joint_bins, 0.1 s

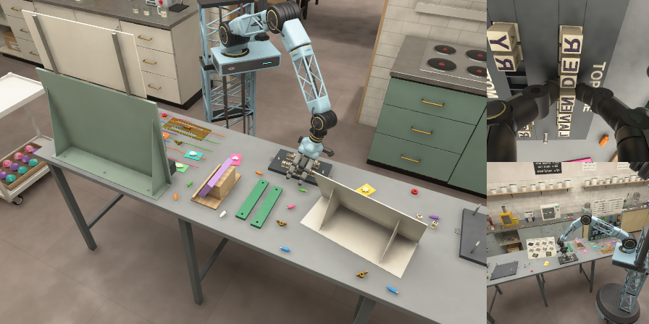R joints -11 59 1 81 -15 50 66, 793 96 44, -12 -20 -97, 72 -69 6, 12, tips 0 -20 175, 30 95 176, 0 16 177, -30 95 177. Torso joints 633. Base. Camera 1905 -542 1192, -71 23 -66, 31 95 -1

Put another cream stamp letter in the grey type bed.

128 126 128 128 128 130 127 0 128 128 128 128 128 128 128 128 128 128 128 128 128 128 128 128
